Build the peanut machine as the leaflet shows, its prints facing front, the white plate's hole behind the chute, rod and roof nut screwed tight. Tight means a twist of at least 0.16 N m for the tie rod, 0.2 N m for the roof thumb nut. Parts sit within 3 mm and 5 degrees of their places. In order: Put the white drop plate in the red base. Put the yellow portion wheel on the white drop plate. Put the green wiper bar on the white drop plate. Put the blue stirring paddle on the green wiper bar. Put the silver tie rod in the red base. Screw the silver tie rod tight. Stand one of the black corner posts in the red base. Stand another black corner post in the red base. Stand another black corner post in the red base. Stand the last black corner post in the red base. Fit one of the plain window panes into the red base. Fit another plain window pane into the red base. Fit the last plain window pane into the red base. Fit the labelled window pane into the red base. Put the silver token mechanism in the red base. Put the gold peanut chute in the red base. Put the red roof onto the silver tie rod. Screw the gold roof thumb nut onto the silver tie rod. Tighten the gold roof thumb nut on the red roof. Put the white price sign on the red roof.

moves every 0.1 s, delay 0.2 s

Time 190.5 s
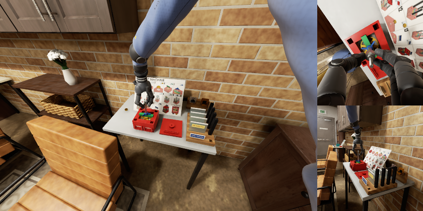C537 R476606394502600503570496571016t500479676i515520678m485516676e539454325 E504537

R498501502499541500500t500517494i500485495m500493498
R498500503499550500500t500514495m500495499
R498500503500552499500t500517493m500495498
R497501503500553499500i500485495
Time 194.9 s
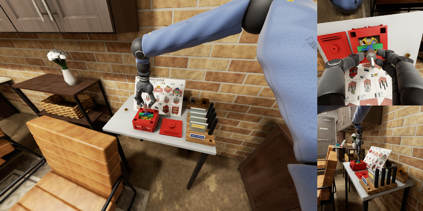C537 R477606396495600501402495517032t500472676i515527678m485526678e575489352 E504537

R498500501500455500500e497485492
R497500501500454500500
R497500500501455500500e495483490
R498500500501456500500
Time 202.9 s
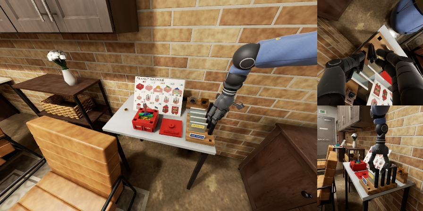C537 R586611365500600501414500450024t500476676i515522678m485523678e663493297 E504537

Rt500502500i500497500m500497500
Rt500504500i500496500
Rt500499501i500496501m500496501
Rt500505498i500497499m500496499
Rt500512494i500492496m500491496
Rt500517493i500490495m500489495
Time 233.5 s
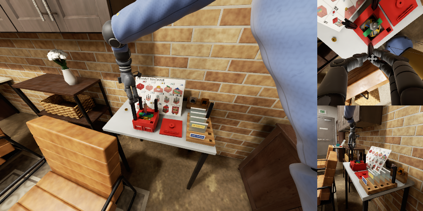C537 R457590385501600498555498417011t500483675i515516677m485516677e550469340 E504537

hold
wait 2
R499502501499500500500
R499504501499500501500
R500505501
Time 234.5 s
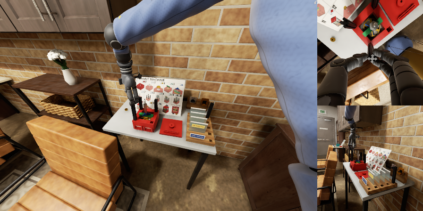C537 R457593385500600497555498417011t500483675i515516677m485516677e550471341 E504537

hold
hold
hold
R499511501
R499521501
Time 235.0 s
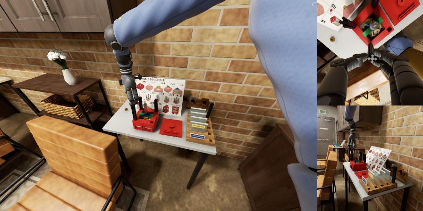C537 R458593385500600497555498417011t500483675i515515677m485516677e551471342 E504537

R499524501
R499521501
R499516500e505505504
R499511500
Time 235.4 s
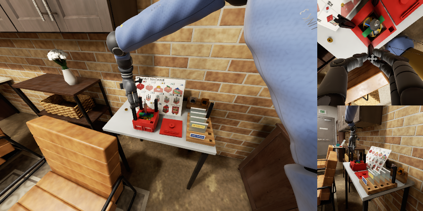C537 R458601385500600497555498417011t500483675i515516677m485516677e550476345 E504537

hold
R499503501
hold
hold
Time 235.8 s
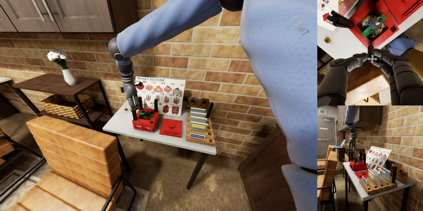C537 R457604385500600497555498417010t500483675i515515677m485516677e550477346 E504537

Rt500508497i500494498m500493498
Rt500501500i500499500m500499500
Rt500498500i500501500m500501500
Rt500497500i500502500m500503500
Rt500497500i500504500m500504500
R499500501t500493500i500508500m500508500
R499488501i500508500m500507500
R502476500
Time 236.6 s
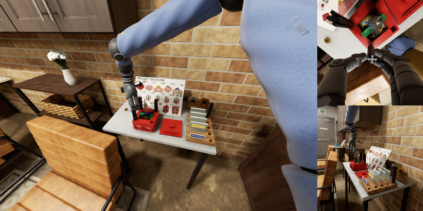C537 R457605385500600497555498417018t500479676i515519677m485520678e550477346 E504537

R516471496t500498501i500503501
R532474493
R545480494t500499501e549481484
R550486496e552484483
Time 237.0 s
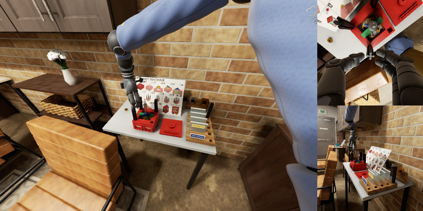C537 R465593383500600498555498417031t500473676i515526678m485526678e559470341 E504537

R552491499e553490485
R553495502e552493485
R553499504500501499500e550496485
R552501506e548498485
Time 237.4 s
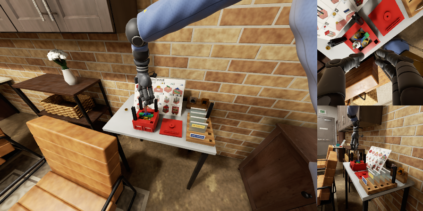C537 R488589383499600498555499417032t500472677i515527678m485526678e579465335 E504537

R553503507e546500485
R552504509e545502485
R552506510500501499500e543503485
R552506511e542504485
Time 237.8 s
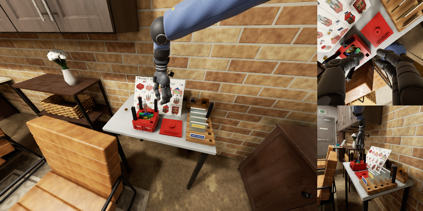C537 R512589386499600498555499416032t500472677i515527678m485526678e597465329 E504537

R551506511
R551507512e548519490
R552507513501501499500e548521490
R552508513e543517487
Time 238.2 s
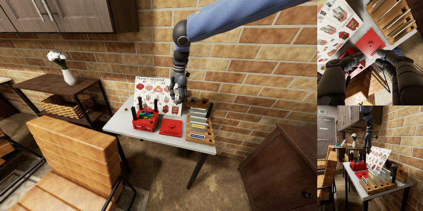C537 R535592391499600498554499416032t500472677i515527678m485526678e614469325 E504537

R550507513e543523489
R550506513e541523488
R552506513501501499500e535515484
R551506513e530511483
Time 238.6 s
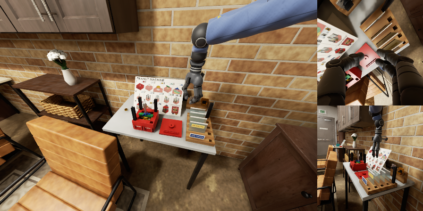C537 R556595396499600499553500415032t500472677i515527678m485526678e630478321 E504537

R549506513e527510484
R547505513e524509485
R542505511e521508487
R535505509501501499500e518508489
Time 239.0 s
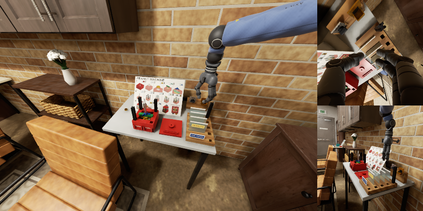C537 R578597401499600500552500415032t500472677i515527678m485526678e639482316 E504537

R525503507e515507490
R517502504e511505493
R508500502
R502500501
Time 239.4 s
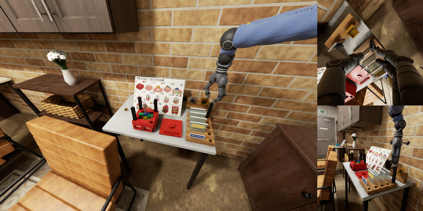C537 R593599405499600500552501414032t500472677i515527678m485526678e643484313 E504537

hold
hold
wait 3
R498499500
hold
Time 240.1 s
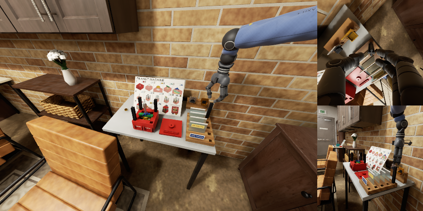C537 R594600405500600501552501414032t500472677i515527678m485526678e644484313 E504537

hold
hold
R498508500499500500500
R497517500499499500500e511519503
R497521501e516527504
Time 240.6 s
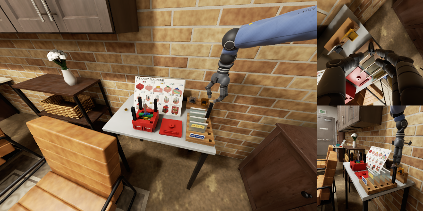C537 R594601405500600500552500414032t500472677i515527678m485526678e644484314 E504537

R499520501e514522502
R499516500
R498512500
R498507500
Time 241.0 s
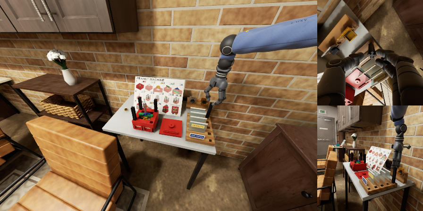C537 R593608405500600500552500415032t500472677i515527678m485526678e646491316 E504537

hold
hold
Rt500505500i500496500m500497500
Rt500512500i500488500m500489500
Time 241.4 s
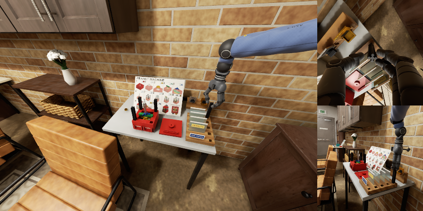C537 R593610405500600500552500415031t500472677i515526678m485526678e646492317 E504537

hold
Rt500505498i500496499m500497499
Rt500510496i500492497m500494498
Rt500514494i500489496m500492497
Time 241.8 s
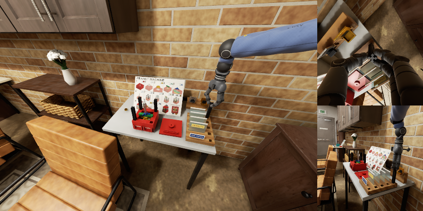C537 R593610405500600500552500415014t500481677i515518679m485518678e647492317 E504537

Rt500514494i500488495m500490496
Rt500514494i500487495m500490496
Rt500514494m500490496
R499498500i500487495m500490497
R499489500t500511496i500489497m500493498
R499479500
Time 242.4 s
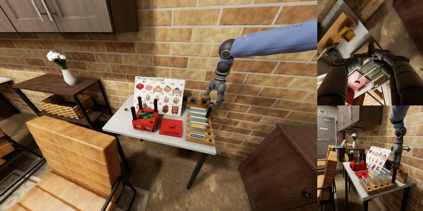C537 R593610405500600500552500415011t500484676i515518678m485517677e647492317 E504537

R499474498500498500500
R499472495500496500500t500511496i500490496
R496465491500491500500t500512495i500489495m500492497
R493459487499487500500e501478481
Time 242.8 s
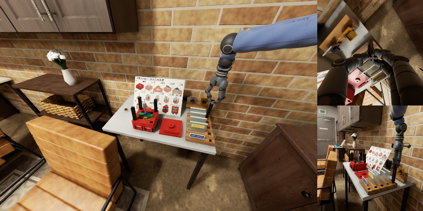C537 R594601404500600500554500416011t500483676i515518678m485517677e647488313 E504537

R486459486499484500500i500488496m500491497e497476482
R477464486500482500500t500514494i500487495
R470472487499482500500m500490497
R465478489499482500500
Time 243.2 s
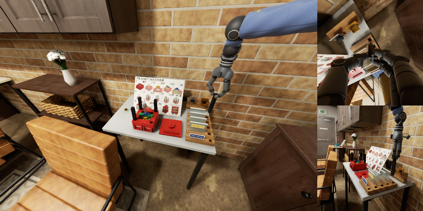C537 R589585399499600500570501429011t500483676i515518678m485517677e644478307 E504537

R459485491499482500500
R455489491499482500500t500511495i500489496m500492497e485488503
R452494491499482500500t500509497i500491497m500494498e484489505
R450497491500483500500t500510496i500490496e485492507
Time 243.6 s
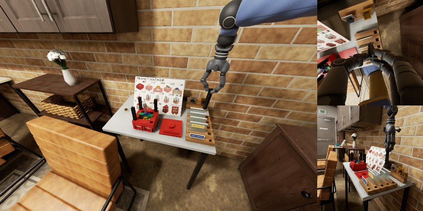C537 R573576394500600500587500451011t500483676i515518678m485516677e635470309 E504537

R449501492500483501500t500509497i500491497e484495509
R449503492500483501500t500510496i500490497e483496510
R448504492500482501500t500512495i500489496m500492497e482497511
R448505492500483501500t500513494i500488495e481498512
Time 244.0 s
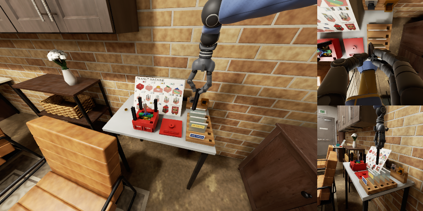C537 R549575389500600500598500479012t500483676i515518678m485517677e624466315 E504537

R448507492499483501500t500513495e480499513
R449508492499483501500e479499513
R449508492500483501500m500491497
R449508491500482501500
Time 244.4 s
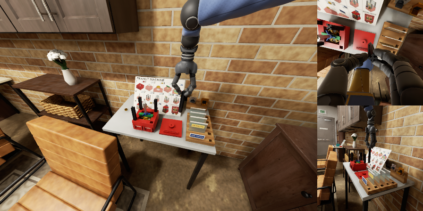C537 R529577385500600500600500503011t500483676i515517678m485517677e610464322 E504537

R449508491500482501500
R450509491500483501500i500489496e474499511
R451508492500483501500e473498509
R453508493500484501500
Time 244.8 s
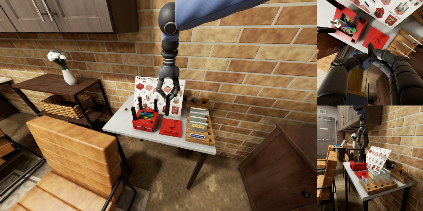C537 R504581380500600500594500533011t500483676i515517678m485516677e594463328 E504537

R460508494500486501500
R469509496500489501500
R483512499
R494515500t500508497i500492498m500495498
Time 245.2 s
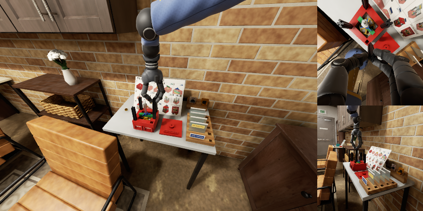C537 R489584377500600500586500551011t500483676i515517678m485516677e580463333 E504537

R500510501500500500500
Ri500492497
hold
hold
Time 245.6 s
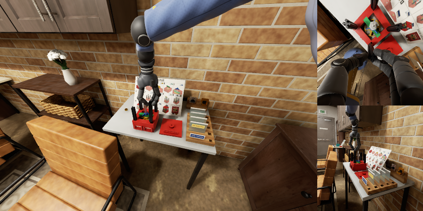C537 R486589376500600500585500553011t500483676i515518678m485517678e579465335 E504537

hold
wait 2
R499501502
R499502502
hold
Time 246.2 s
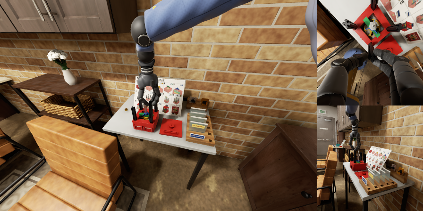C537 R486589376500600500585500553011t500483676i515517678m485517678e579465335 E504537

hold
hold
R499501500
R498502500501501499500
R498503500501502498500
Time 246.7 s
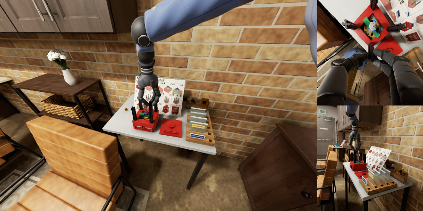C537 R486589376500600500585500553011t500483676i515517678m485517678e579465335 E504537

R498503500501502498500
R498502500501501498500
R498502500
hold
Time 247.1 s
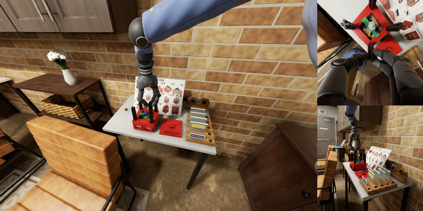C537 R486590376503600501586497551011t500483676i515517678m485517678e577465335 E504537

hold
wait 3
R499502501
R499504501
R499505501501500501500
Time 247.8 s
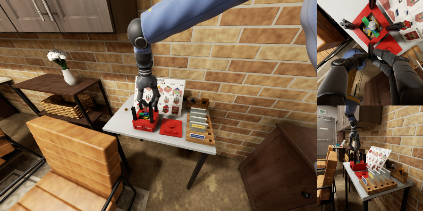C537 R486590376503600502586497551011t500483676i515517678m485517678e576465335 E504537

R499505501
R500504500500500500500
R499504501
R498503501
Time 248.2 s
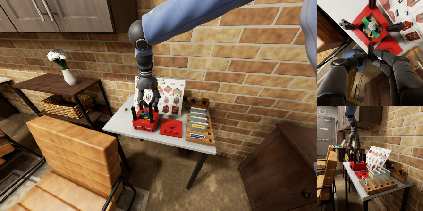C537 R486592376502600503586497551011t500483676i515517678m485517678e577466336 E504537

hold
hold
hold
R499511501
R499522501e505509506
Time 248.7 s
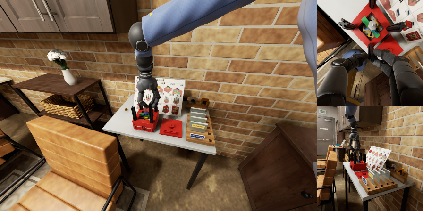C537 R486593376502600502586497551011t500483676i515517678m485517678e577466336 E504537

R499524501
R499520500m500493497
R499515501t500509497i500491497
R499511501
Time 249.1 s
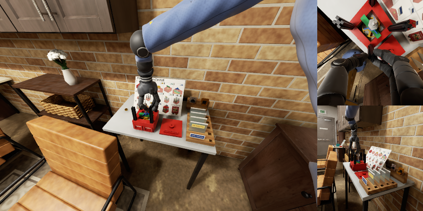C537 R486601376502600502586497551011t500483676i515517678m485517677e576471340 E504537

Rt500508497i500492497m500494498
hold
R500503501t500510496i500491497m500493498
Rt500511495i500490496m500492497
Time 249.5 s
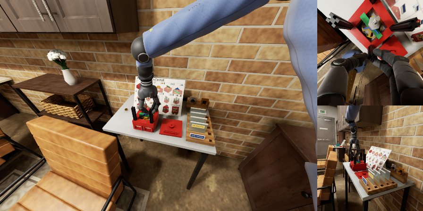C537 R485604376502600502586497551011t500483676i515517678m485516677e576472341 E504537

Rt500509496i500492497m500493497
Rt500503499i500497499m500498499
Rt500499500i500501500m500501500
Rt500498500i500502500m500502500
Rt500497500i500503500m500503500
Rt500496500i500504500m500504500
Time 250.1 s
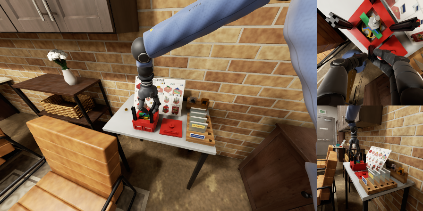C537 R486604376502600502586497551014t500481676i515519678m485518677e576472341 E504537

R499499501t500494500i500505500m500506500
R498488501i500503500m500503500
R499477501500501500500t500498500m500502501
R505476500500507500500
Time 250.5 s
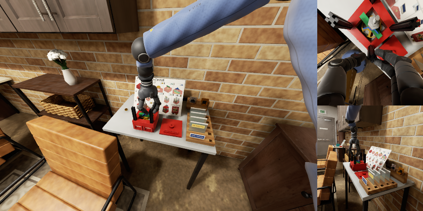C537 R486603376502600502586497551025t500476676i515523678m485523677e576471340 E504537

R511482498500513499500
R515490498500516499500
R517494499499518499500e522498493
R518496500499519499500e523499493
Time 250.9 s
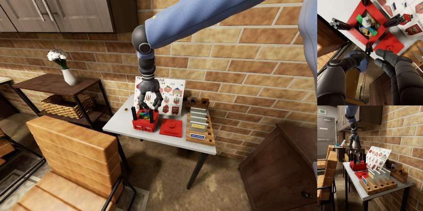C537 R491594375503600502594497533026t500475676i515523678m485524678e581468337 E504537

R518498500500518499500
R519500500500518499500
R520501501500518499500
R521502502500519499500
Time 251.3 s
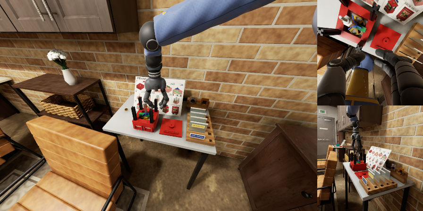C537 R499593375504600501600496508026t500475676i515523678m485524678e589468335 E504537

R521503502499519499500
R522504502499518499500
R522505502500518499500e525505494
R522505502500518499500
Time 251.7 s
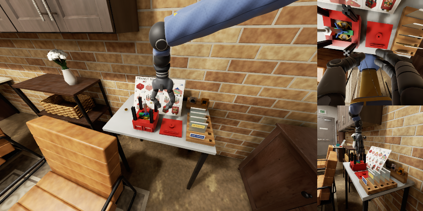C537 R510594376504600499597495476026t500475676i515523678m485524678e597471335 E504537

R522505502499518499500
R523506503499518499500
R524507503500518499500
R523507503500518499500
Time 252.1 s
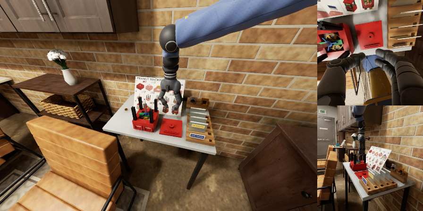C537 R519596376505600497588495453026t500475676i515523678m485524678e606474333 E504537

R523507503500518499500
R524508503500519499500e527509491
R524508502499519499500e527509491
R523507502499518499500e528510491
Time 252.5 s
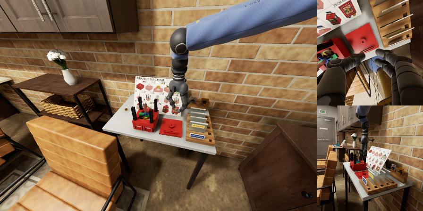C537 R530599377504600496571494430026t500475676i515523678m485524678e615478332 E504537

R523507503500518500500e529511490
R524508503500518500500
R525508502499518499500
R524507502499518499500
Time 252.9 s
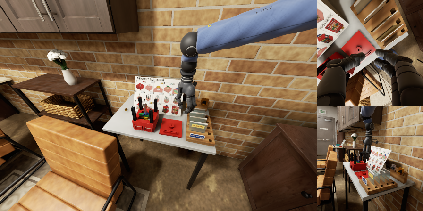C537 R542603378502600494546493412026t500475676i515523678m485524678e625483329 E504537

R523507503500518499500
R524507503500518499500
R524507502499518500500
R524507502499519500500e527512485
